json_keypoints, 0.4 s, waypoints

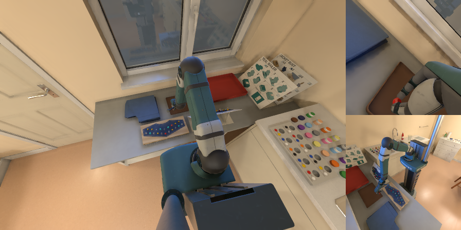R 566 48 82, 0 0 -100, 100 7 0, 2, tips 15 34 125, 16 58 126, 7 44 68. Base. Camera 6 160 933, 50 -9 -86, -19 -98 0
{"arm": {"points": [565.6, 48.2, 202.1, 554.8, 46.9, 82.0, 576.8, 48.5, 82.1], "thumb": [15.4, 33.9, 124.6], "index": [15.7, 58.4, 125.9], "middle": [6.7, 43.6, 67.8]}, "base": [0.0, 0.0, 0.000]}

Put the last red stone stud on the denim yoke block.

{"arm": {"points": [465.7, 164.9, 201.7, 456.6, 161.8, 81.6, 475.3, 168.7, 81.7], "thumb": [15.3, 39.6, 123.0], "index": [16.7, 53.3, 124.9], "middle": [6.6, 43.5, 67.5]}}
